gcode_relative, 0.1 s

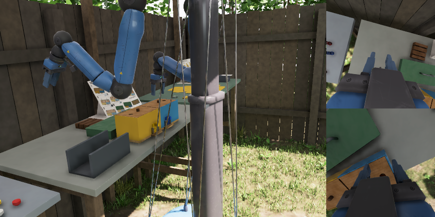R 389 -225 183, 15 -1 -99, -11 -99 -1, 64. L 451 433 343, 51 16 -85, 31 -95 0, 32. Base. Camera -750 987 505, 65 -72 -25, -75 -66 -6

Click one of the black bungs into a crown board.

T1 G91 G1 X11.6 Y-21.1 Z-3.7 A-0.1 B-0.3 C-2.4 S64.4
